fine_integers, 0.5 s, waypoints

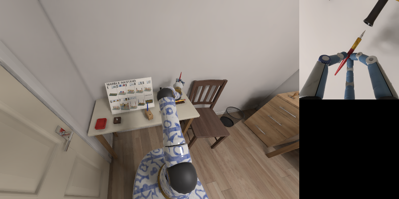R 777 -352 1030, 87 -50 -1, 50 87 -1, 6, tips 0 -14 146, 8 7 145, -6 7 145. Base. Camera 20 132 1598, 69 -16 -70, -23 -97 0
77706,-35219,102960,4092,15430,-4133,640,0,-1406,14637,838,691,14465,-571,652,14468,0,0,0

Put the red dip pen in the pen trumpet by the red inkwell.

77740,-35570,101994,4092,15432,-4130,0,0,-823,14387,673,391,14310,-369,196,14255,5,-3,0
